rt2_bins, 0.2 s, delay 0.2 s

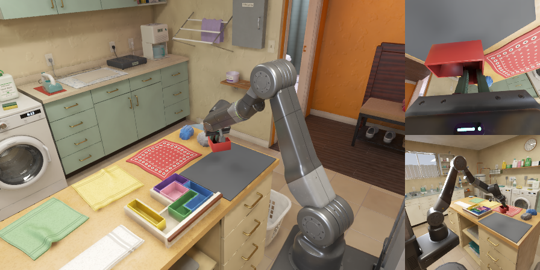R 630 -290 149, 39 -34 -85, 65 76 0, 17. Camera -8 695 807, 51 -72 -48, -82 -57 -3

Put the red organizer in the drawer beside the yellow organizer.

0 121 169 128 128 128 175 208
